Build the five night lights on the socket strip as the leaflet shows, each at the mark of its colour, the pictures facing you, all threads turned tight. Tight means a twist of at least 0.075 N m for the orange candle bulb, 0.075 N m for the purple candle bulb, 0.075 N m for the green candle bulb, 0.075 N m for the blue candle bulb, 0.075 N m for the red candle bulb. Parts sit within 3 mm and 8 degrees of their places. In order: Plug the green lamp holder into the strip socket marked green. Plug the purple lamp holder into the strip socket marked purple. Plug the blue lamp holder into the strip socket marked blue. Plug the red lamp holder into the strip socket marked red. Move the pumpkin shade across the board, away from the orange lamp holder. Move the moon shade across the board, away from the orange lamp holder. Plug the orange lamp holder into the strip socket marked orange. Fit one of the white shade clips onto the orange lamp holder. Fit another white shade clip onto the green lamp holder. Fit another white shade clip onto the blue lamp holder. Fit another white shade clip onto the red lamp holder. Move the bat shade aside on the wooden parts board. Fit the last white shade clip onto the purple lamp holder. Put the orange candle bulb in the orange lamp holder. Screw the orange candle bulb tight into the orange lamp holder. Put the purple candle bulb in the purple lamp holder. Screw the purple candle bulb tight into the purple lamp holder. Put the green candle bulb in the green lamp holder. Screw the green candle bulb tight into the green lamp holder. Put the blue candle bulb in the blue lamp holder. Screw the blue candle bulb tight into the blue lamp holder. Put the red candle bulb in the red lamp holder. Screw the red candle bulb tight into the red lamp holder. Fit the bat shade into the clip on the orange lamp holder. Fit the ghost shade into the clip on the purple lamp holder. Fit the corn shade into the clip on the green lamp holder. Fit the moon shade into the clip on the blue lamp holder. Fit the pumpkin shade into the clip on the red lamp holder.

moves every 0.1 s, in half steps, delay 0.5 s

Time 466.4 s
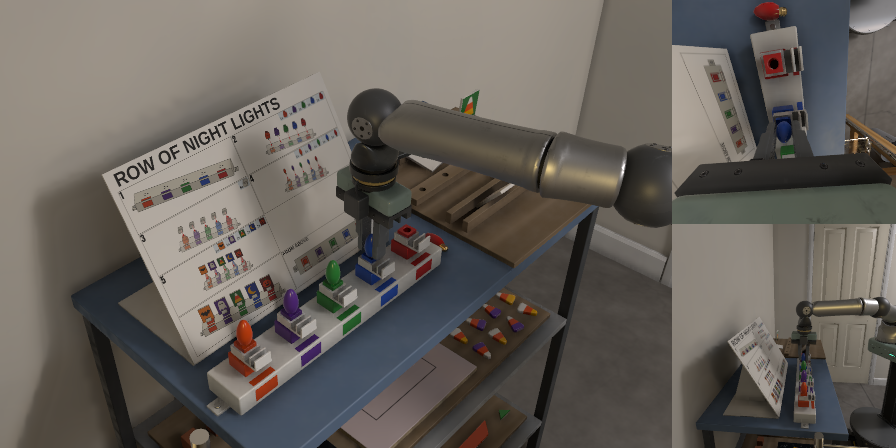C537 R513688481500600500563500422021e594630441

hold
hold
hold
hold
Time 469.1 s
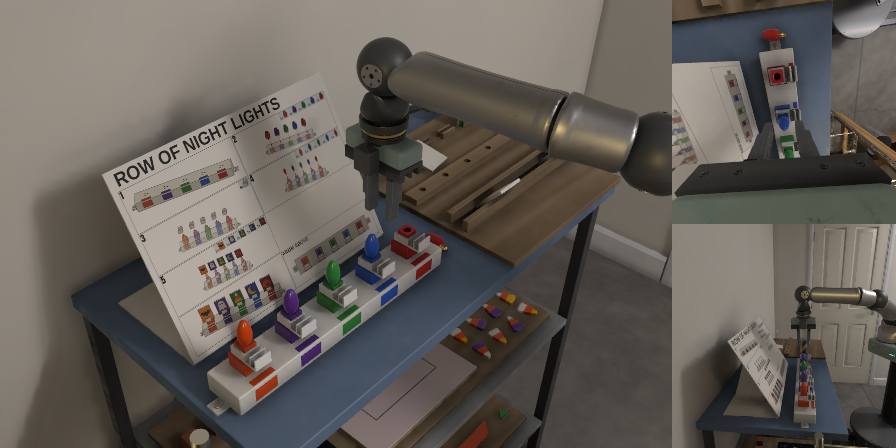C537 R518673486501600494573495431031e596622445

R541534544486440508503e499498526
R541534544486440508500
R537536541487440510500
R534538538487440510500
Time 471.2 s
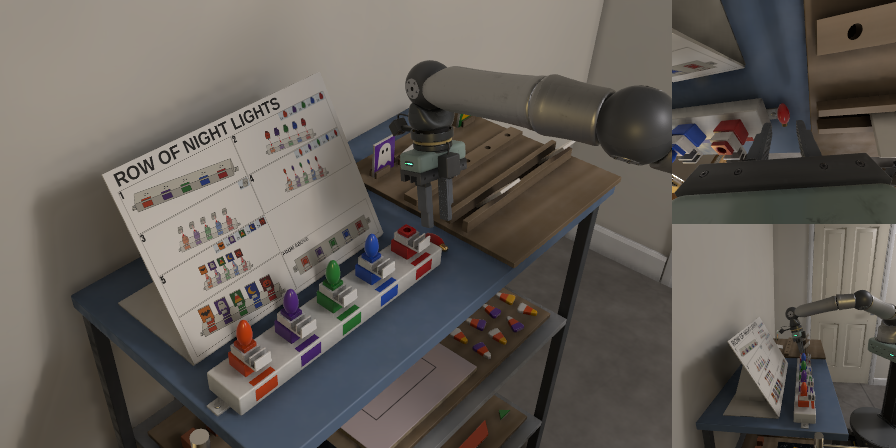C537 R542699512509595470576513564034e595623464

R499510498
Re498508494
R500500500
hold
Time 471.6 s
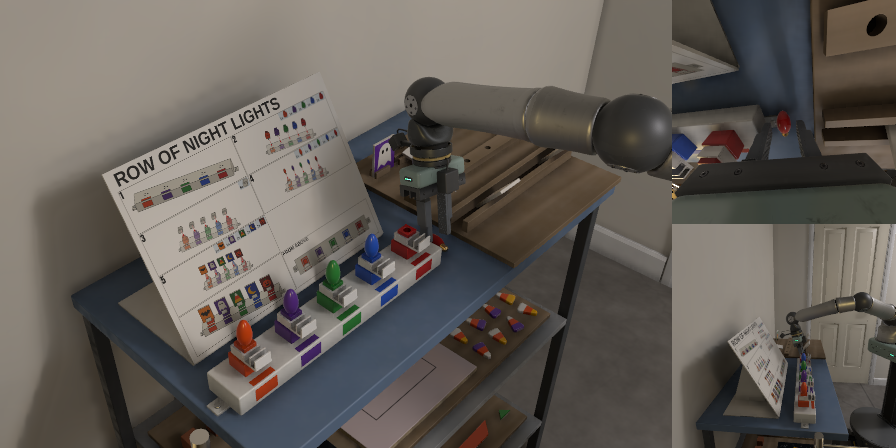C537 R542705511509595470576513564034e594625463

R500500500501500502483
hold
hold
R501500502
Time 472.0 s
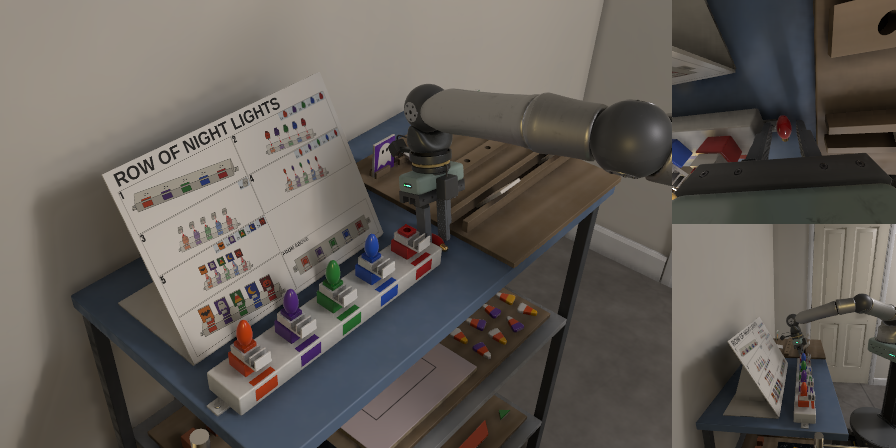C537 R542707511509595470576513564034e594627462

R501500502500500500496
hold
hold
hold
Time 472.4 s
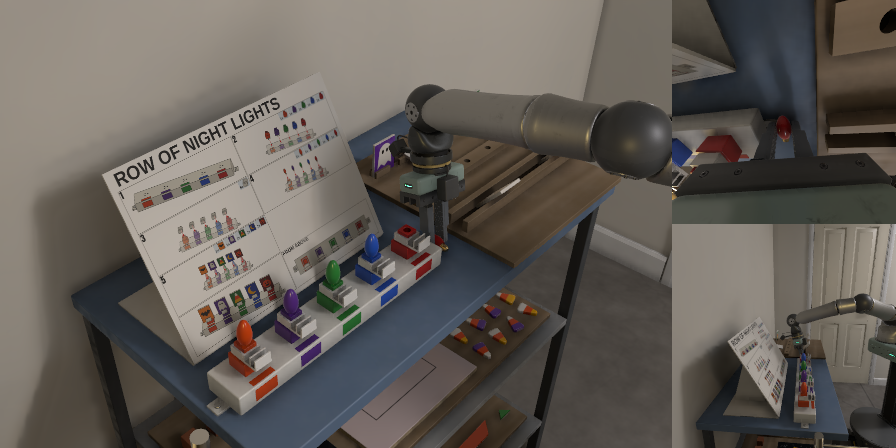C537 R542707510508595470576513564021e594627462

R500492500498500501500
R500482500496496501500
R498466501494488507500
R495454498491480514500
R492446495485472523500
R488442492480464531500
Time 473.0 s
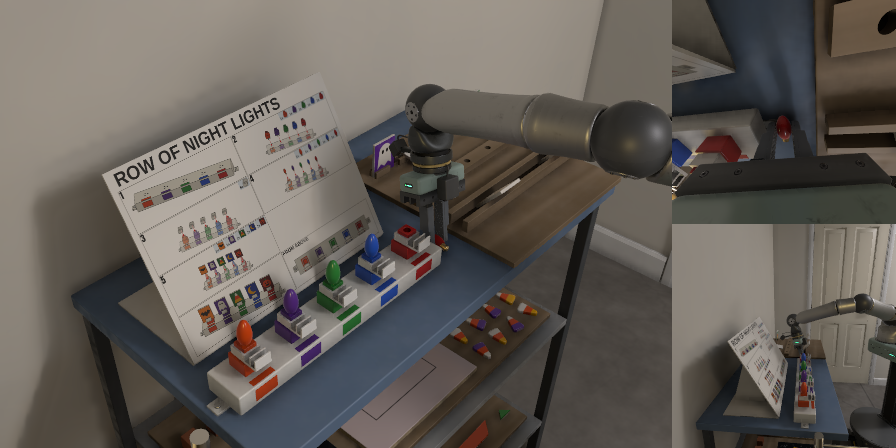C537 R542707511508595470576513564020e594627462

R487446490480458536500e516466524
R488452485480456538500
R485458482482458541500
R485462484482460543500
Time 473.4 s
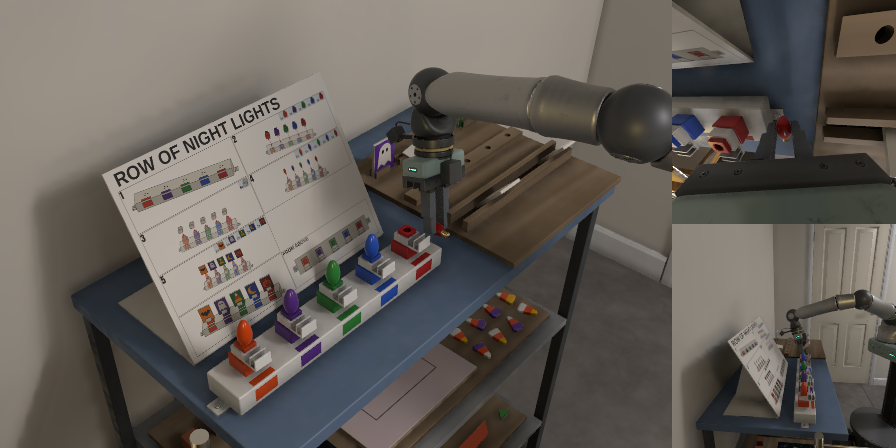C537 R542699510505594465567523571020e595622464

R485468484483460545500
R483472485487462548500
R485474482489464549500e510488515
R485478482490464551500e508494514
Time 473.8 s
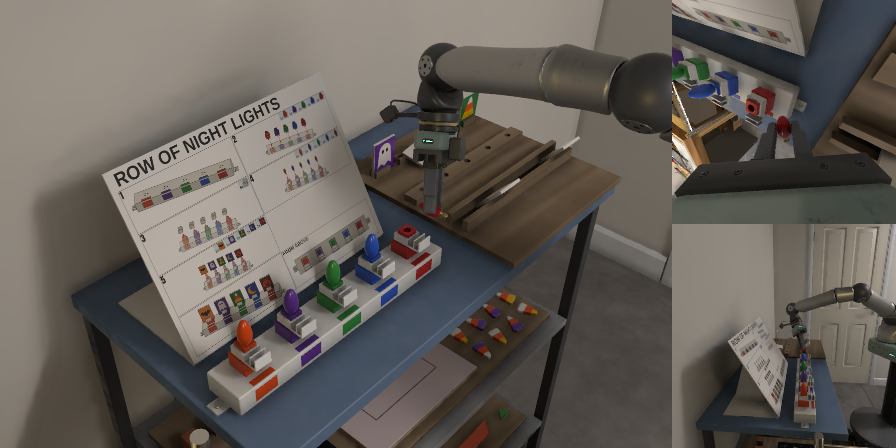C537 R539688507493587451531549582020e599614469

R483484483492466552500
R486486486493470554500
R485490484494472556500
R485494484496474557500
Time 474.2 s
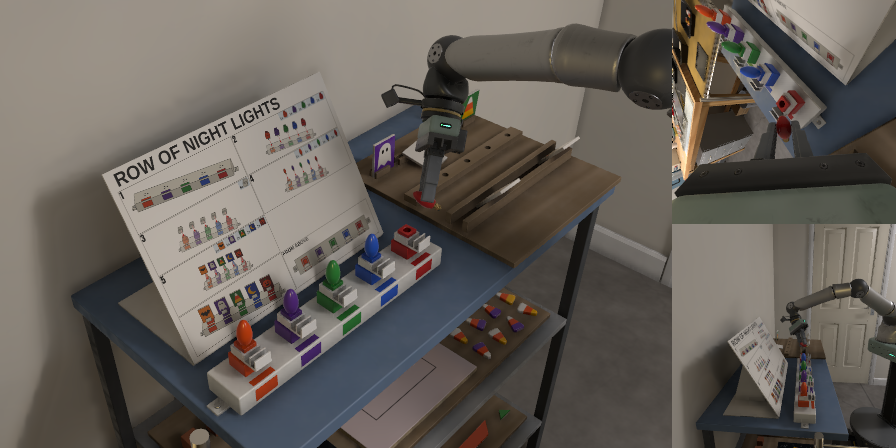C537 R535681504480575438487561578020e602609475

R486500486498476556500e499508515
R489504487498478556500e497514514
R489512489499482552500e498516518
R493514494500488543500e498516516
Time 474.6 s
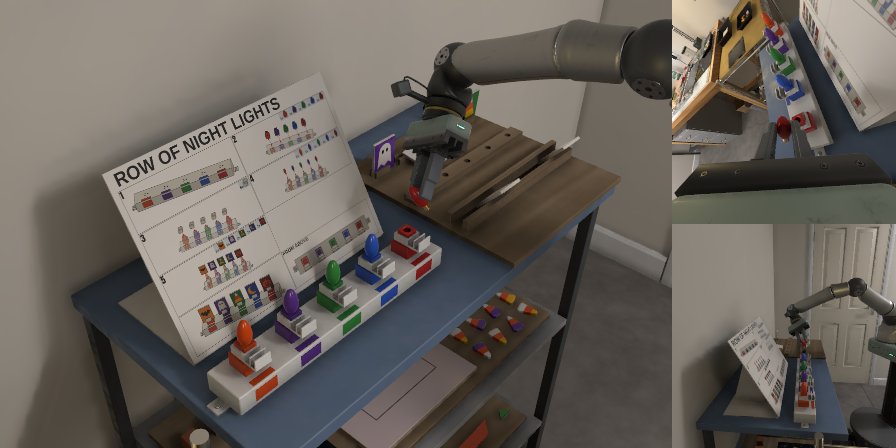C537 R532677500469561427445551566020e604607479

R496516495501492530500
R497514497501496519500
hold
R500502500501500502500
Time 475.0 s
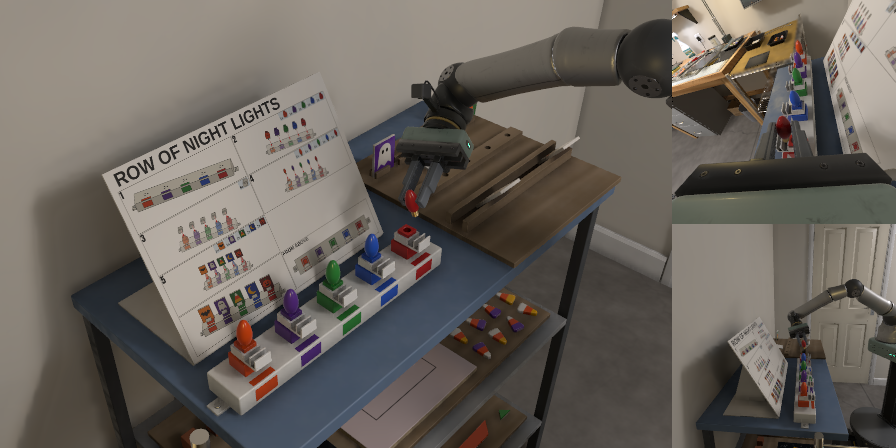C537 R529677497461546420420526554020e604609483

R500500500
hold
hold
R500494500502502499500
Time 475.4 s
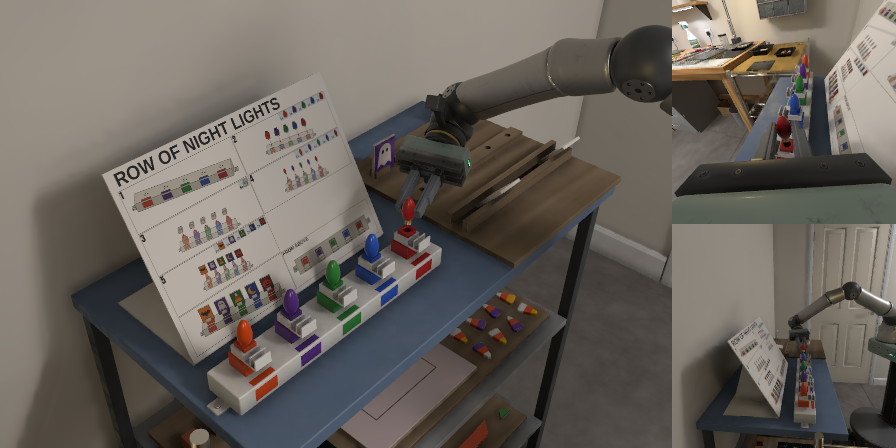C537 R528680496456536418413504548020e604612485

R500490500503506497500
R497486499505514492500
R494486500509524486500
R494490500514536482500
R494494502517546478500
R493500503517554476500e527440421
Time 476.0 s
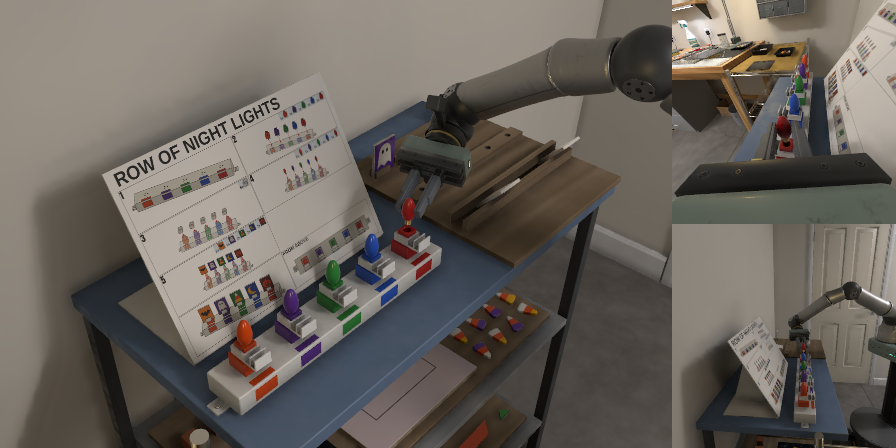C537 R528680496456536418413503549020e604611485

R493504505517558478500e528448416
R494506502518558480500e530454417
R495506504517560483500
R495506504515562488500
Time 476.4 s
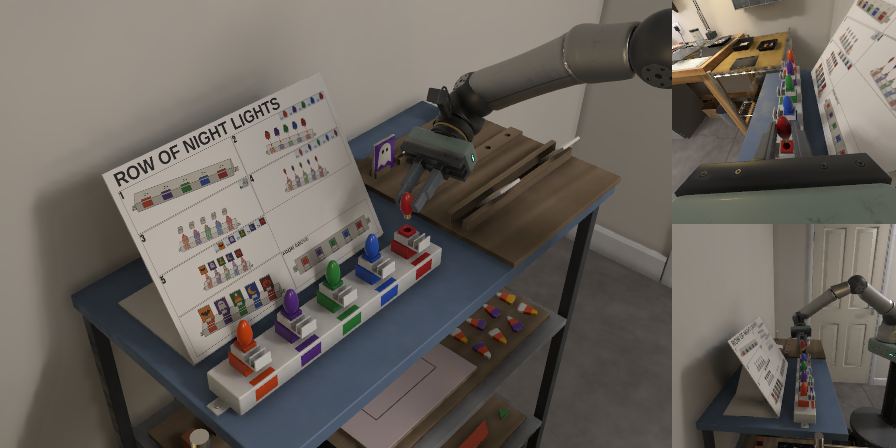C537 R527677496446546430424508564020e607602478

R497506503514562492500
R497504503515562494500e523490422
R498504501516562498500
R498504501516562502500
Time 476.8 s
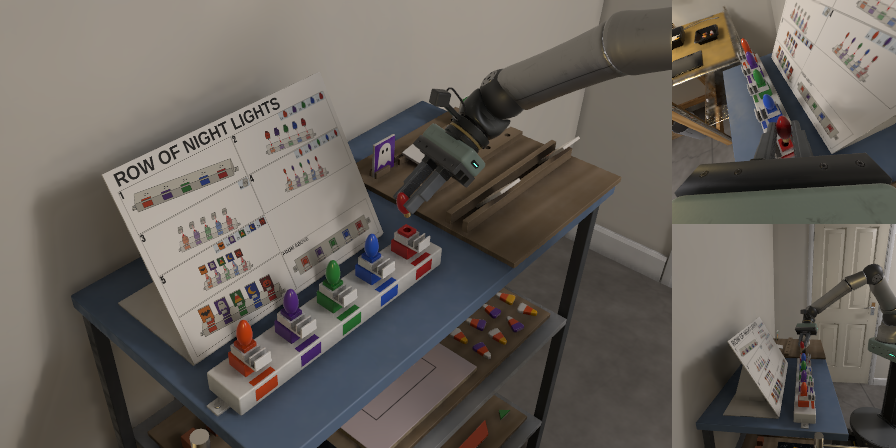C537 R526678497433561459454508588020e613590461

R499502503517562504500
R501504502518562508500
R500502500520562512500
R499500498519560516500
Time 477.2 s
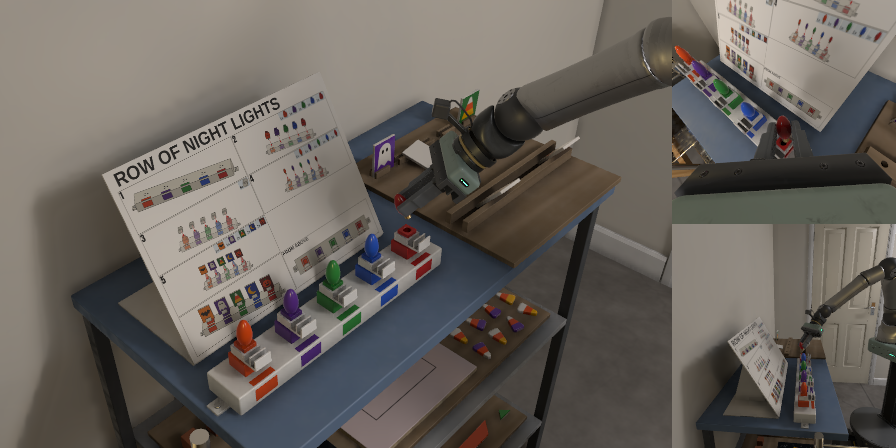C537 R525679498429570504505499600020e620585445

R502500499522558517500
R504500499525556520500
R503502497526554524500
R503504497527552526500
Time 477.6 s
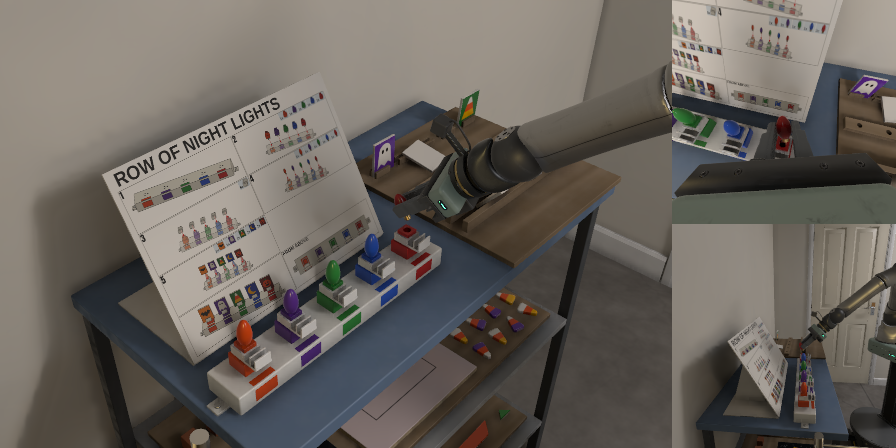C537 R525680499438565544550489586020e621589428

R506502498529550525500e464586484
R508502499528542523500
R506506498523534521500e466562513
R503506497518526514500
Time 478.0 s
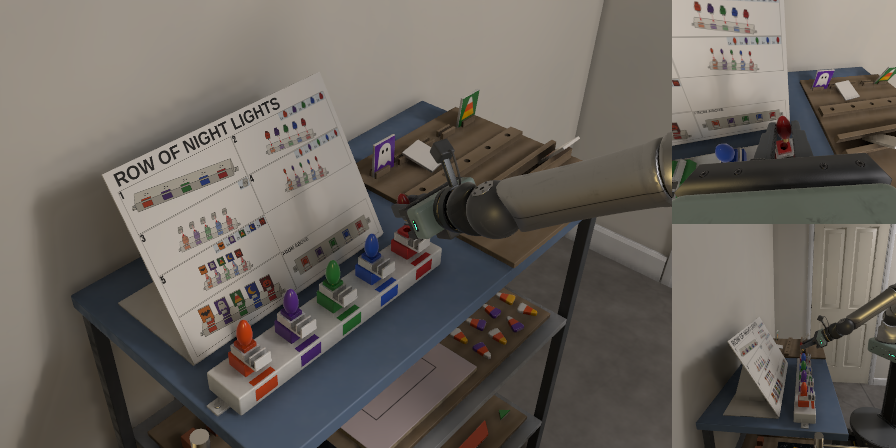C537 R526679499458548577584487553020e617604413

R503502501513516510500
R502502499506506504500
hold
R501500502500500500500
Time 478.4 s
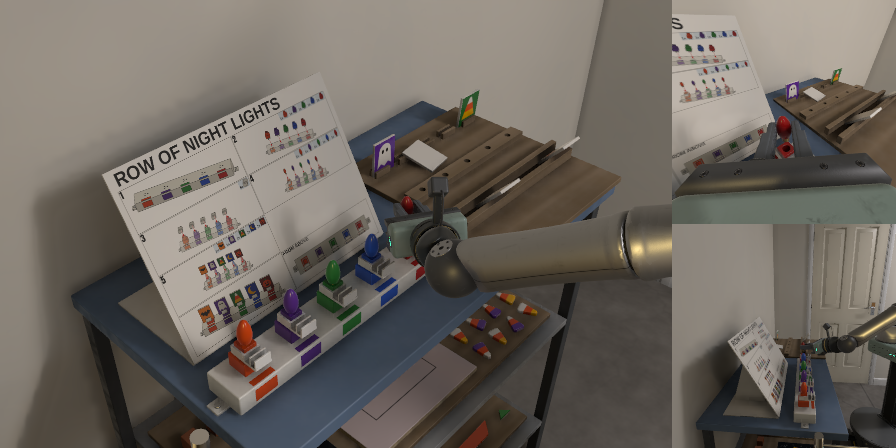C537 R528680498484524596598497517020e609623408

hold
R500500500
hold
hold
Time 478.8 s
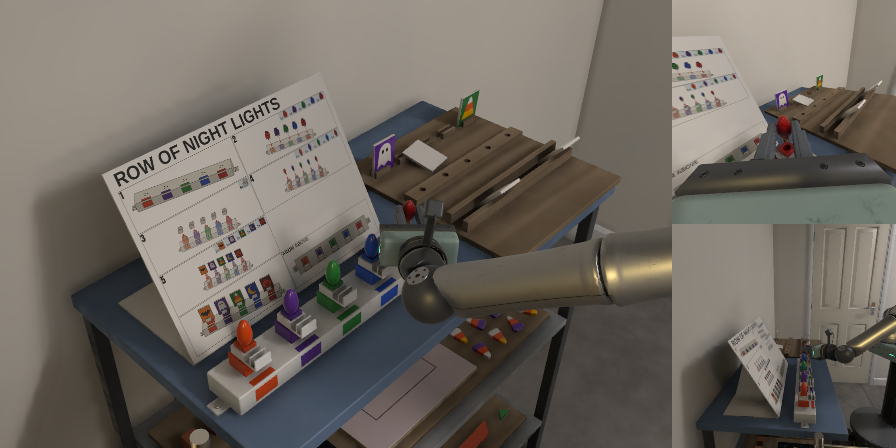C537 R528680498495514599600505504020e605630410

R500496500497498499500
R498490501497496497500
R498486501491488493500
R496486501484478487500
R494488502478468481500
R493494503474458476500
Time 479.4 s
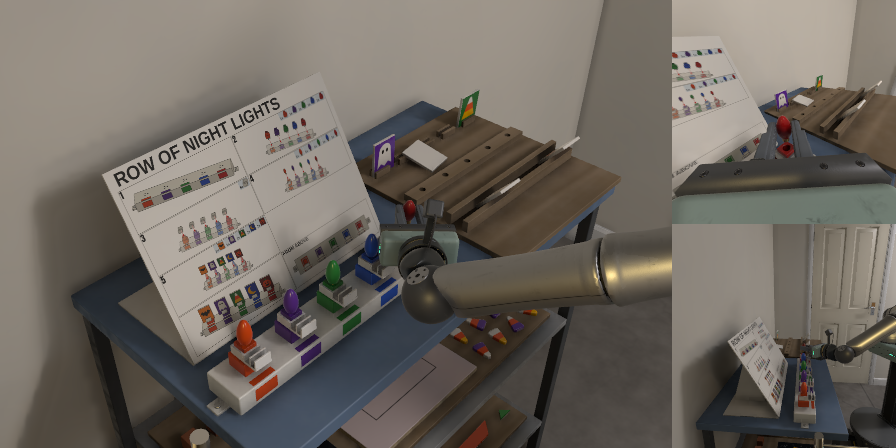C537 R528680498495514599600504504020e605630410

R493500503471452475500
R494504500471450475500e534418532
R494506502474448478500
R496506500477444479500
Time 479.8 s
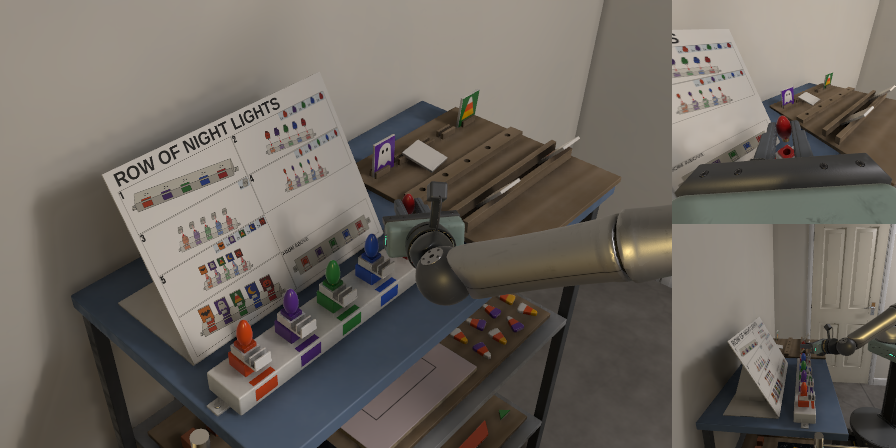C537 R528678498484523596599498517020e608622410

R496506500478442481500
R496506500479442485500
R496504500480440488500e500484528
R497502499482440492500
